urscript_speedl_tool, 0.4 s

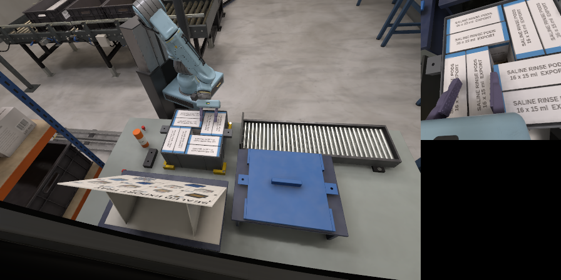R -115 668 612, -13 62 -77, -99 -1 16, 55. Base. Camera 813, -9 80 59, 99 12 0

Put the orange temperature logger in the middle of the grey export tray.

speedl(in_tool([0.040, -0.071, 0.007, -0.03, 0.00, 0.02]), a=5)
rq_move(61)
set_base([0.000, 0.000, 0.000])
